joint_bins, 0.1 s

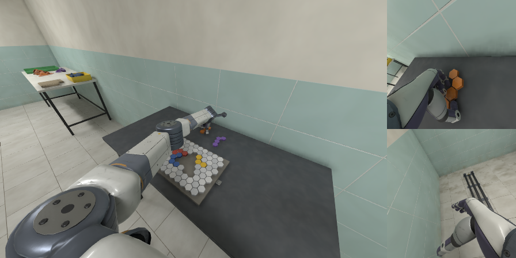R joints 52 120 -35 138 -108 84 -14, 369 -506 289, 77 -7 -64, -35 -87 -33, 96, tips 15 -12 123, 21 106 124, 4 106 125, -13 107 122, -28 104 102. L joints 75 26 -77 27 46 -59 60, 771 439 -1, 0 0 -100, -67 -75 0, 25, tips 16 -20 106, 17 -75 108, 6 -44 74, -10 -41 66, -21 -40 59. Torso joints 661. Base. Head 37 35. Camera 120 53 550, 65 49 -58, 60 -80 0

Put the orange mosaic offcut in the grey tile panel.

128 128 128 128 128 128 128 255 128 128 128 128 128 128 128 128 128 128 128 128 128 128 128 128 128 128 128 128 128 128 48 128 128 128 128 128 128 128 128 128 128 128 128 128 128 128 128 128 128 128 128 128
